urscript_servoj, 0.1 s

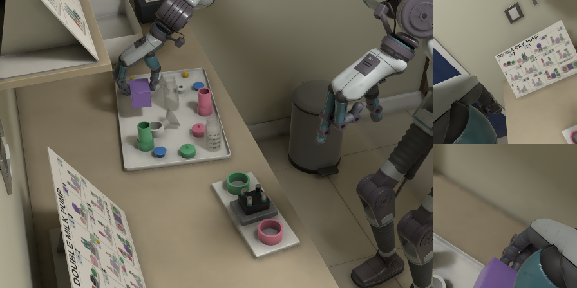R joints 124 69 -107 103 55 -59 66, 777 -459 112, 2 -2 -100, 94 -33 2, 52, tips 21 22 153, 34 94 154, 8 94 154. L joints 100 56 -34 120 69 -108 46, 644 295 414, 0 0 -100, -100 0 0, 83, tips 22 14 152, 22 -126 154, 8 -54 93. Torso joints 438. Base. Camera 1371 1058 1213, -38 -67 -64, -87 50 -1
servoj([2.1715, 1.2045, -1.8705, 1.7964, 0.9578, -1.0384, 1.1449]) # right
rq_move(144) # right
set_thumb([0.021, 0.022, 0.153]) # right
set_index([0.034, 0.094, 0.154]) # right
set_middle([0.008, 0.094, 0.154]) # right
servoj([1.7372, 0.9791, -0.5889, 2.0922, 1.1990, -1.8911, 0.8034]) # left
rq_move(77) # left
set_thumb([0.022, 0.014, 0.152]) # left
set_index([0.022, -0.126, 0.154]) # left
set_middle([0.008, -0.054, 0.093]) # left
set_torso([0.438])
set_base([0.000, 0.000, 0.0000])

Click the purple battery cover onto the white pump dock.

servoj([2.2209, 1.1924, -1.8846, 1.8429, 1.0184, -1.0104, 1.0423]) # right
rq_move(176) # right
set_thumb([0.024, 0.056, 0.145]) # right
set_index([0.032, 0.076, 0.151]) # right
set_middle([0.008, 0.077, 0.150]) # right
servoj([1.7387, 0.9778, -0.5895, 2.0910, 1.1983, -1.8919, 0.8030]) # left
rq_move(76) # left
set_index([0.022, -0.130, 0.153]) # left
